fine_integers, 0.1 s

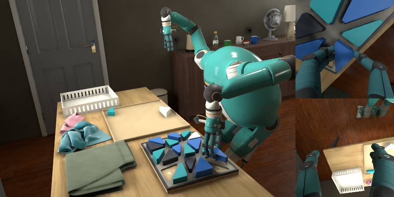R 299 -400 1093, 0 0 -100, 0 100 0, 126, tips 0 -75 146, 12 74 147, -12 74 147. L 357 540 813, 0 1 -100, -75 -66 -1, 43, tips 0 30 145, 12 -30 147, -12 -30 147. Base. Camera 717 1387 1361, -13 -94 -33, -98 16 -9
29877,-40032,109309,17,31409,3,12610,0,-7491,14558,1151,7366,14673,-1152,7366,14673,35726,53964,81310,-28582,12840,51,4332,0,3029,14544,1151,-3002,14658,-1152,-3022,14661,0,0,0

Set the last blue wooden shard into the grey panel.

29875,-40034,109309,17,31408,3,12610,0,-7487,14560,1151,7360,14675,-1152,7360,14675,35627,54005,80653,-28582,12844,54,2859,0,2179,14379,1152,-2235,14529,-1152,-2416,14559,2,-2,0
